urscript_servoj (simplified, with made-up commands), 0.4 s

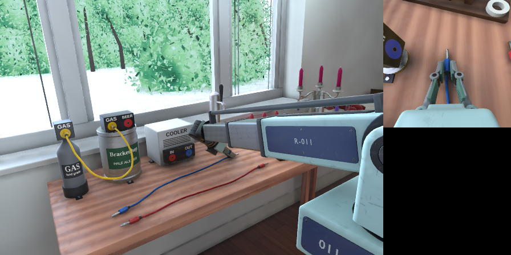R joints 97 76 143 159 -50 -73 93, -207 -748 800, -74 -6 -67, -7 100 0, 13. Torso joints 639. Base. Camera 502 115 1269, -49 -82 -29, -85 52 -5
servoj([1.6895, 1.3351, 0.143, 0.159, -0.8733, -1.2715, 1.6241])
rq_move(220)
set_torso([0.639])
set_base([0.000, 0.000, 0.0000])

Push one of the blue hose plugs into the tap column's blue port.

servoj([1.6974, 1.3659, 0.132, 0.147, -0.8658, -1.2137, 1.5299])
rq_move(255)
set_base([0.000, 0.000, 0.0004])
